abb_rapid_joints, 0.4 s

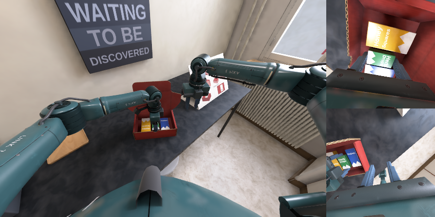R joints 95 38 -96 89 -86 87 -131, 513 -186 160, 1 -1 -100, 3 -100 1, 35. L joints 77 8 -91 69 -101 83 -27, 509 2 35, 0 0 -100, 100 2 0, 69. Torso joints 323. Base. Camera 113 -7 518, 74 -6 -67, -9 -100 0
T_ROB_R: MoveAbsJ [95.4,37.7,-96.2,88.8,-86.3,87.4,-131.1], vmax, fine, tool0;
T_ROB_R: g_MoveTo 35.0;
T_ROB_L: MoveAbsJ [76.5,8.3,-90.9,69.0,-101.4,82.5,-27.5], vmax, fine, tool0;
T_ROB_L: g_MoveTo 69.0;
Set_torso [323.2];
Set_base [0.0,0.0,0.0];

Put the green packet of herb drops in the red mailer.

T_ROB_L: MoveAbsJ [75.6,8.1,-91.4,68.2,-102.0,81.5,-27.7], vmax, fine, tool0;
T_ROB_L: g_MoveTo 84.0;
Set_base [0.0,-0.1,0.0];
